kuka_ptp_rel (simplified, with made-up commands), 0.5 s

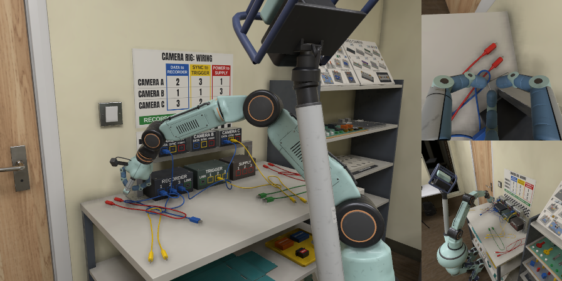R joints -34 26 75 -25 37 90, 613 343 909, 54 16 -83, 65 -71 28, 18, tips 0 -17 132, 15 8 133, -15 9 132. Torso joints 91. Base. Camera -403 773 1296, 77 -61 -20, -62 -79 0

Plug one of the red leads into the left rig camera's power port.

PTP_REL {A1 2.04, A2 5.66, A3 -6.03, A4 6.36, A5 -1.64, A6 -9.86}
GRIP(18.9)
